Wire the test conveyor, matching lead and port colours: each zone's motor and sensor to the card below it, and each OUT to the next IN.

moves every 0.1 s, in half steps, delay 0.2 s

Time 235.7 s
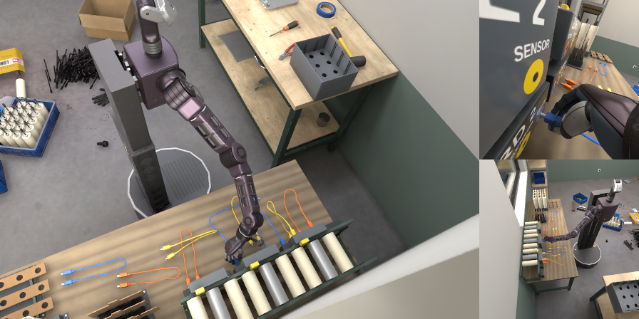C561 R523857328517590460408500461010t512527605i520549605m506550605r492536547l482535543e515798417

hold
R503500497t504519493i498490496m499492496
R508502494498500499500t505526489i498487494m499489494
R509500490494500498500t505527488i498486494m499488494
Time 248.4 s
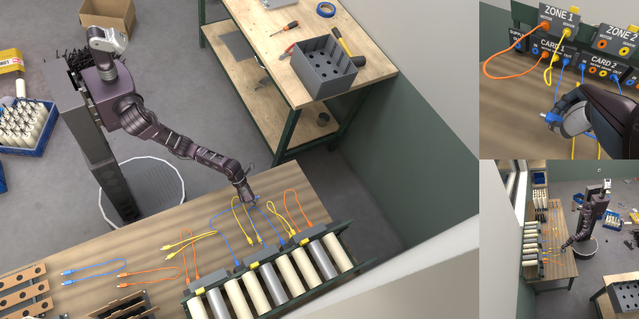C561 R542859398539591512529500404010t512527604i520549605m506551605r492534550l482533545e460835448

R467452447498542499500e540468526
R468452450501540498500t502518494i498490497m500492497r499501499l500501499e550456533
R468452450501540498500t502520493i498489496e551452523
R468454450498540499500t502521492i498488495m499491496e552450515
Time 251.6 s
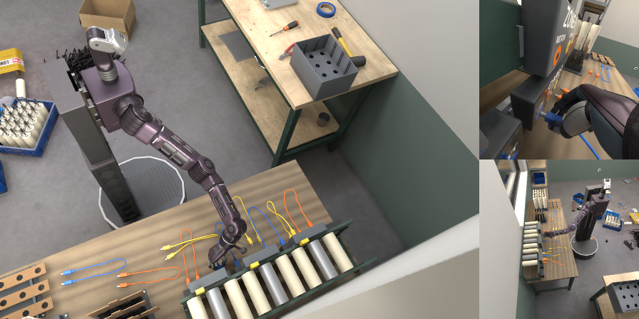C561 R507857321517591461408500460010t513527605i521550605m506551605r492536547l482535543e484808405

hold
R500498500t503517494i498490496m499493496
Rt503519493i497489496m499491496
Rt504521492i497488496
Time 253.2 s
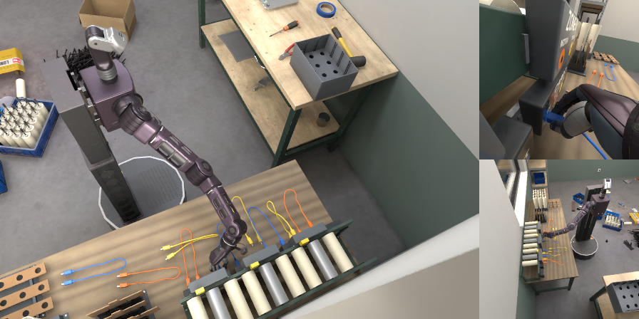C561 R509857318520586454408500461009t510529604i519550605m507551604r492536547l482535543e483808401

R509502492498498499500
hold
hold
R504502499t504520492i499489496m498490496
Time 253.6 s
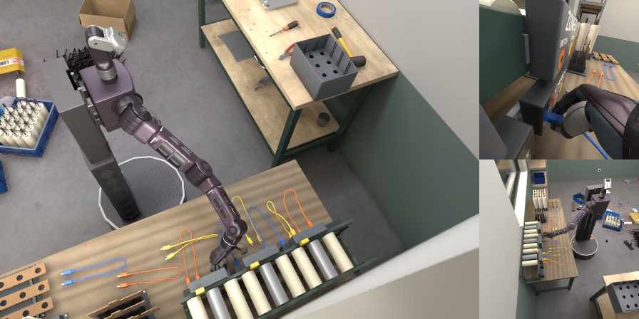C561 R509857318520586453408500461009t510529604i519550605m507551605r492536547l482535543e483807401

R503502505t501507498i500496499m499496499
R503502505t500499500i500501500m500501500
R503498505t500497500i499503500m501503500
R499488508t500495500i499504500m501504500
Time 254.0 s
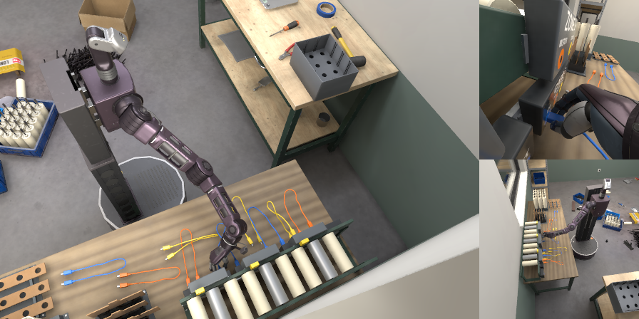C561 R509857318520586453408500461010t510529604i520551606m506552605r492536547l482535543e483808402

R496476513
R487468527
R479472546t501498500m499499500r500499502l500499502
R468482565t502498500i501501499m499499500r500498505l500499504
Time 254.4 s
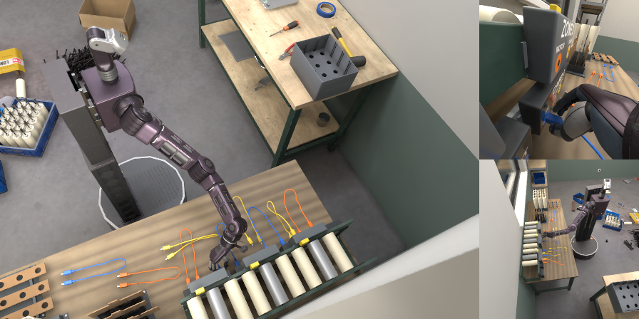C561 R509854319520586453408500460019t510524604i519555606m507556605r492536547l482535543e484809406

R463492576r500500504
R462498572m499500500r500500503
R467500563r500500502l501499503
R474502546l501499503
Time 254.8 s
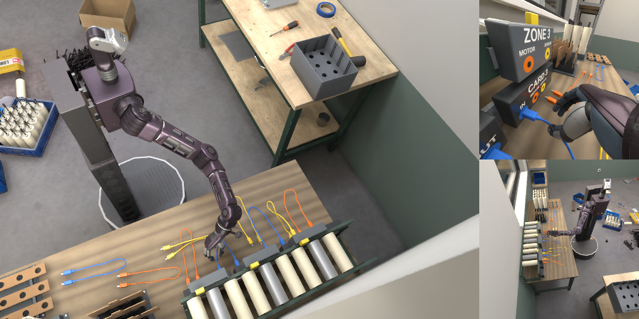C561 R502851334521586453408500460021t512522604i520556605m506556605r492535552l482534546e486814427

R483502534t501500500r500500502
R489500520r500500502
Rl500500501
hold
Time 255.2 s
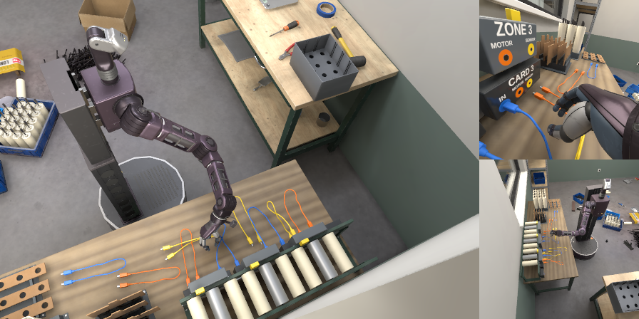C561 R498851342521586453408500460021t512522604i520557605m505556605r492534554l482533549e485816435

Rr500499501
hold
Rr500500501 B502500499
B509502497
R499498502 B519505493
B529507489
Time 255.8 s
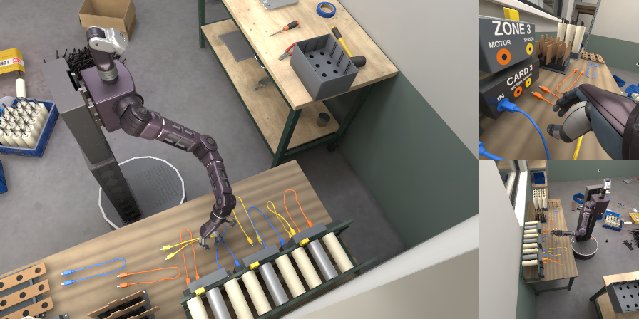C561 R498851342520586453408500460021t513522604i520557605m505556605r492534555l482533550e485816436

B539509485
B547511482
B554513479
B560514477
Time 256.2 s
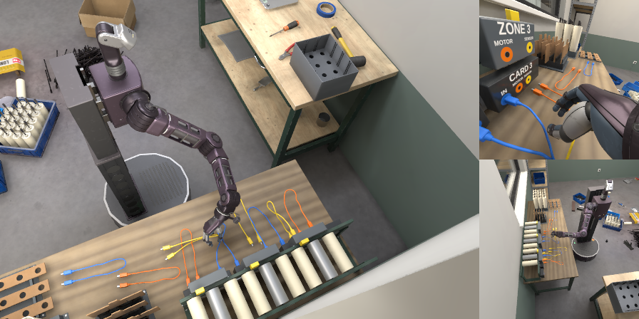C561 R502851346519586452407500463021t513522604i520557605m505556605r492534556l482533550e493816441

B565515475
B568515474
B569515474
B571516473
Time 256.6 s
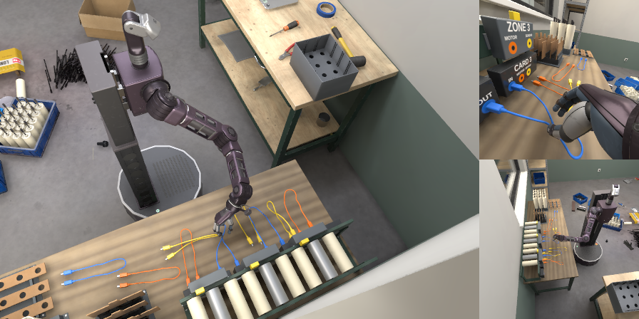C561 R515851358515586451405500470021t513522604i520557605m505556605r492534556l482533550e514816454

B569516474
B566515475
B562514477
B556513478
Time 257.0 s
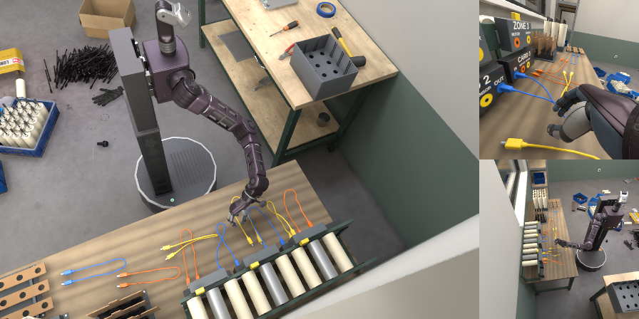C561 R527851367512586450403500477021t513522604i520557605m505556605r492534556l482533550e530816462

B548511481
B540509484
B531507488
B521505492
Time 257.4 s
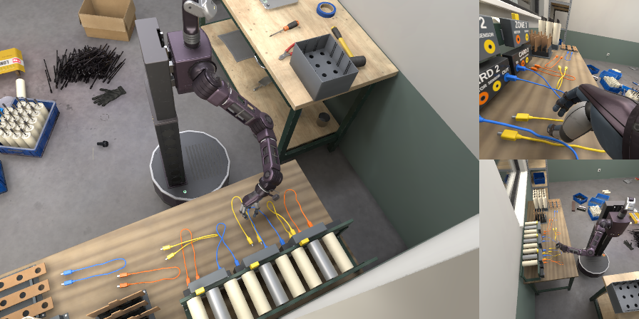C561 R539851375509586449401500483021t513522604i520557605m505556605r492534556l482533550e548816469

B511503496
hold
hold
hold
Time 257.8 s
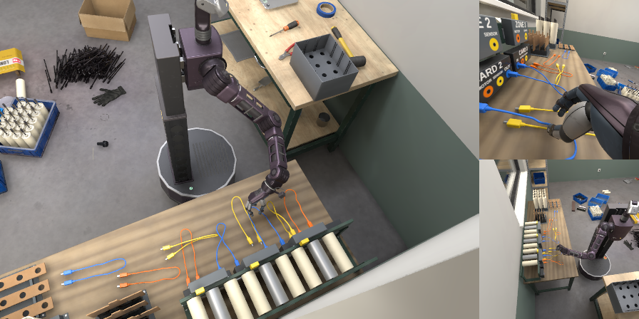C561 R544851378507586449401500485021t513522604i520557605m505556605r492534556l482533550e555816472

hold
R497498501
R487498500502494501500
R472498495504486501500
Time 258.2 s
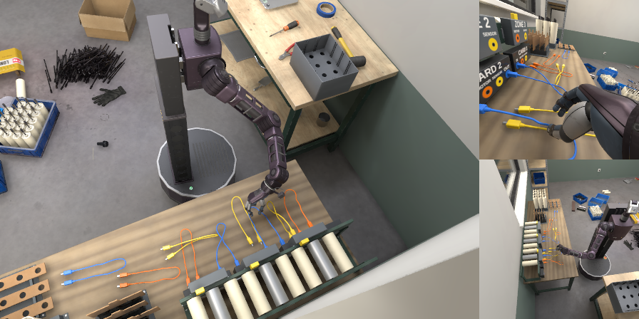C561 R543851378508586449401500485021t513522604i520557605m505556605r492534556l482533550e555816472

R456498486504480501500
R445498476506476502500
R450500461508470502500
R464504450510468503500
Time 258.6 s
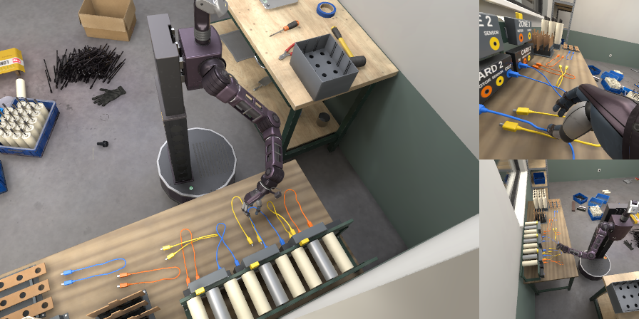C561 R539851377511587452403500477021t513522604i520557605m505556605r492534556l482533550e554817472

R490516448508474502500
R510526451506482502500
R516530463502490501500
R514526477
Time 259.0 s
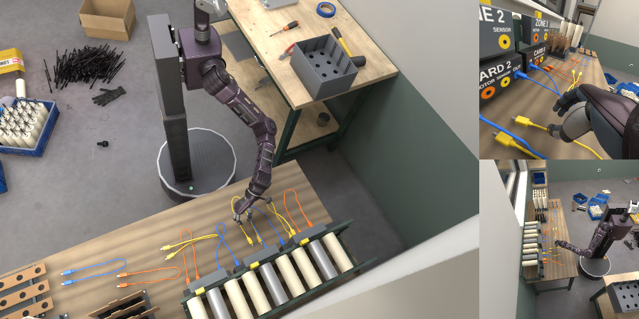C561 R532853368518590460409500458021t513522604i520557605m505556605r492534556l482533550e550819464

R508516490
hold
hold
hold
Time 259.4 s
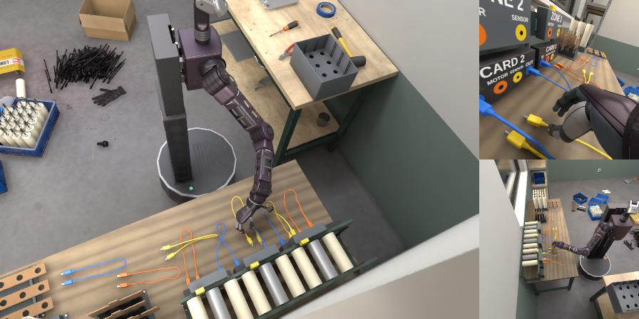C561 R535858362520590462411500454021t513522604i520557605m505556605r492534556l482533550e547819458

hold
R504506493500496500500
R510514482500494500500
R514520471502492501500
R517526468502492501500
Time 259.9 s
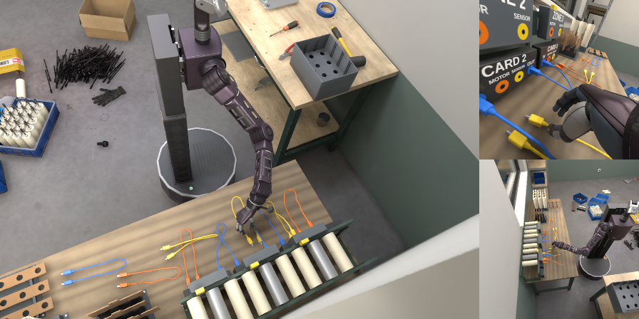C561 R535859360520590462412500453021t513522604i520557605m505556605r492534556l482533550e547819458

R515528473500492500500
R509528484
R504524495
R500518500
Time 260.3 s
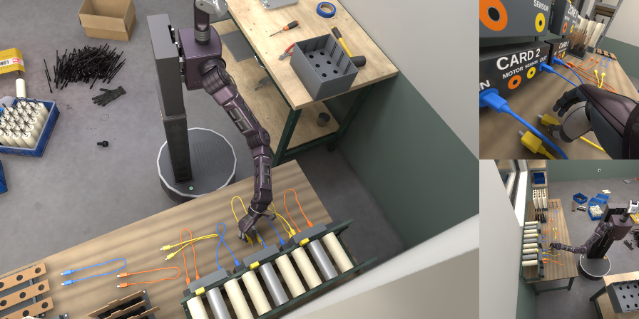C561 R538865354522591464414500448021t513522604i520557605m505556605r492534556l482533550e543819451

hold
hold
hold
Rt500504500i500497500m500496500
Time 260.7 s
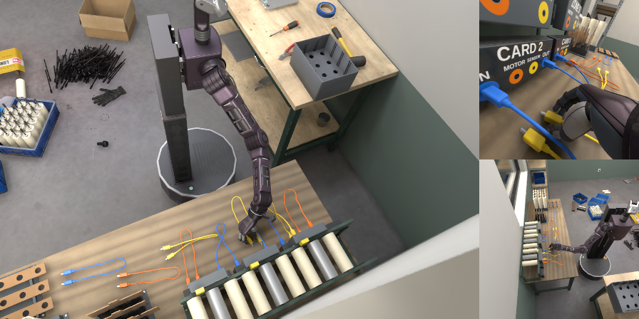C561 R539868354522590464414500448021t513522604i520557605m505555605r492534556l482533550e541820450

hold
Ri500496500m500496500
Rt500503500i500496500m500496500
Rm500496500
Rt500498500i500496500m500501500
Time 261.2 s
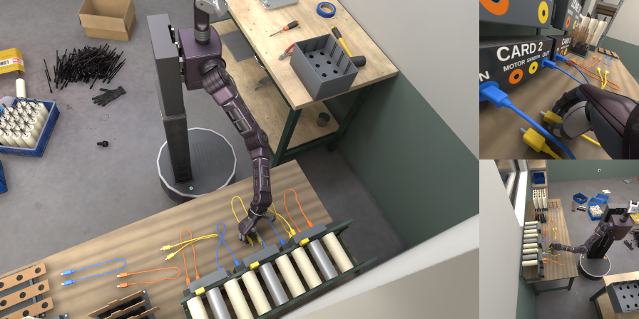C561 R539868354522590464414500448014t513526604i520553605m505552605r492534556l482533550e541820450

Ri500498500m500501500
Rt501508498i499498499m500496498r500500499
Rt501516495i499495498m500492497r500500497l500500498
Rt502522493i498492497m499490496l501500498
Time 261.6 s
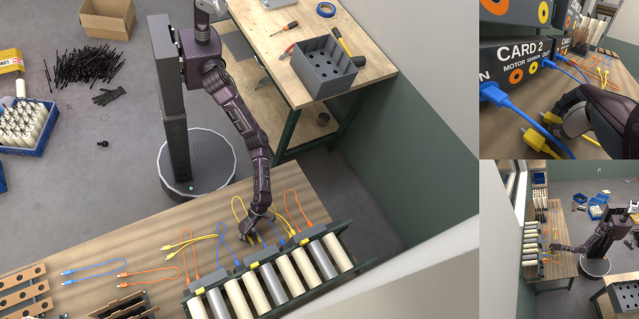C561 R539868354522591464414500448014t513524604i520550605m505551605r492534556l482533550e541820450

R499490502t501516495i499492497m499492497
R499476502t501512497i499494498m499493498r500500498l501500498
R495458509m500493497r500500498
R489446520t501512496r500500498l500500498
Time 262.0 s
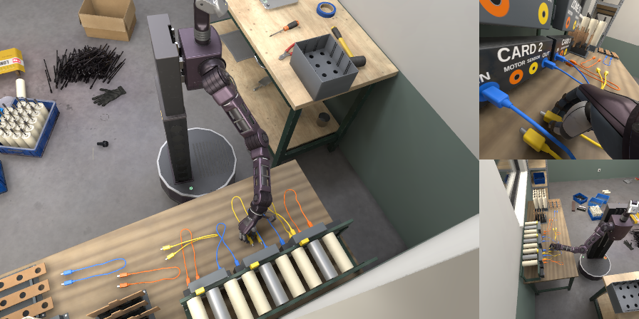C561 R539867354522591464414500448010t513528604i520550605m505550605r492534553l483533548e541820450

R479438537500504500500r500500498l500500498
R469434557500506500500t500514495r500500498
R461430569499506502500t501516494i499492497m499492496r500500498l500500498
R459428575497506501500t501518494m499491496r500500498l500501498
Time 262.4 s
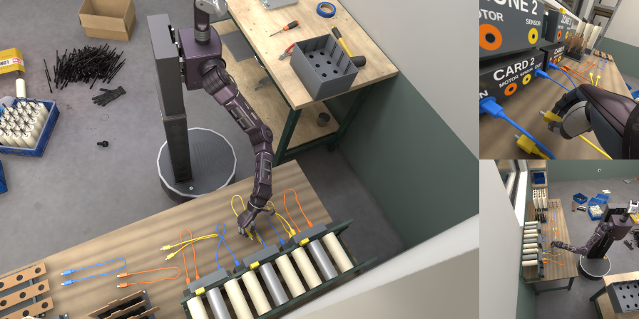C561 R535854361522590463413500450010t513527604i519550605m505550605r492534550l482533545e548818458

R460424571498508499500t501518493i499491497m499490495
R461418567497508497500r500501499
R467410557495506496500l500501499
R476400543491504495500e535458516
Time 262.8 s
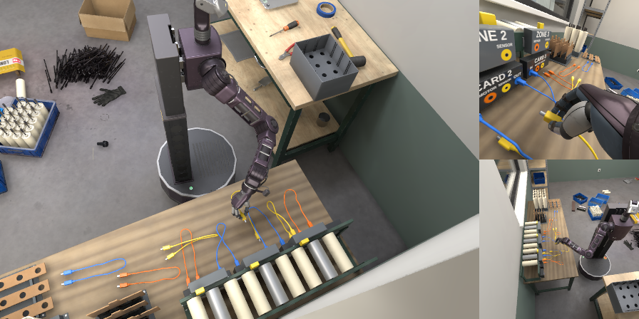C561 R528841373521590461411500454010t513527604i520550605m505550605r492534548l482534544e552817466

R483392526485504493500r499501499e543440503
R492390512482502492500e536442493
R497390503480502491500e526450485
R501388498480500491500e530434487
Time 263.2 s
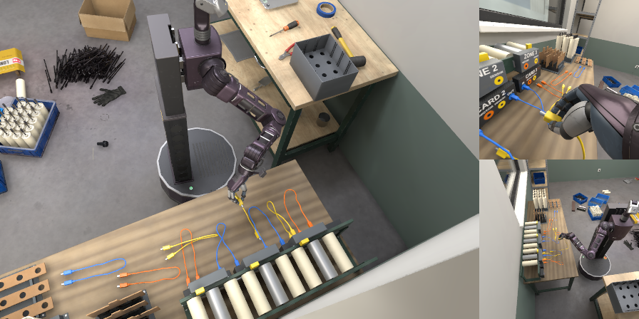C561 R523820381523585453410500456010t513527604i520550605m504550605r492535548l482534543e559809470

R501388498478500489500e526430483
R501388498478500489500e519440481
R501390498478500491500e514446482
R501390496478500491500e518428489
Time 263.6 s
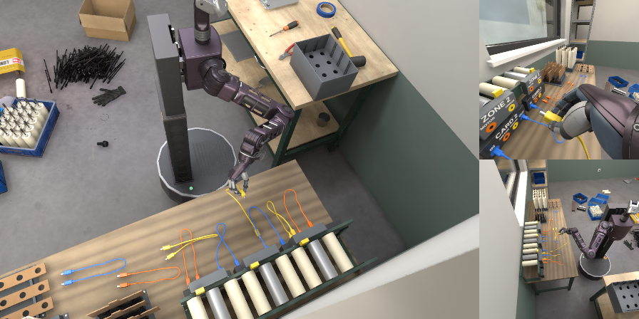C561 R524798380529576442410500456010t513527604i520550605m504550605r491535547l482535543e565797467

R501390496478500489500e518426491
R501392498480500489500
R501402498482500492500
R501414496484500493500
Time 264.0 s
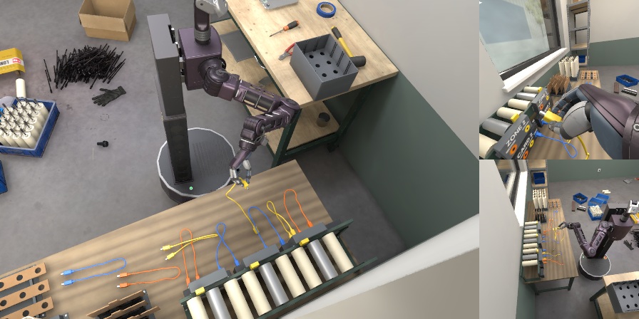C561 R524775379533564431410500456010t513527604i520550605m504550605r491535547l482535543e568783465

R501432498485500493500
R502448501489500494500e503470499
R499466502493500496500e504472506
R499482502e501482503
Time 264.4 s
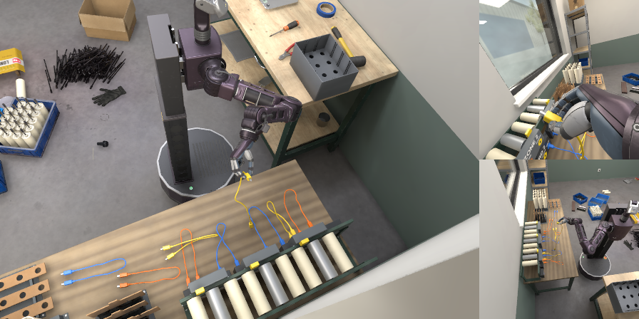C561 R525758378536555425410500456010t513527604i520550605m504550605r491535547l482535543e568775461

R499494502498500499500e501496503
hold
hold
hold
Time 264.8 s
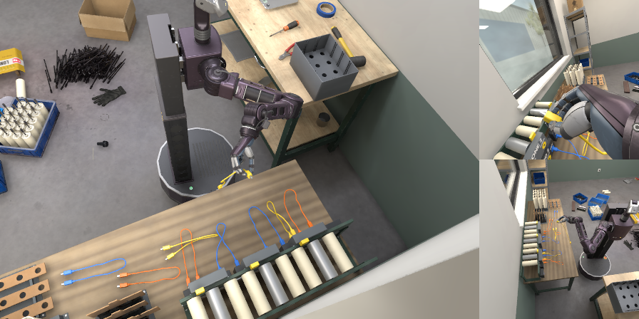C561 R525755377537553424410500457010t513527604i520550605m504550605r491535547l482535543e569770462

hold
Rt500518493r500501499l500501500
hold
hold
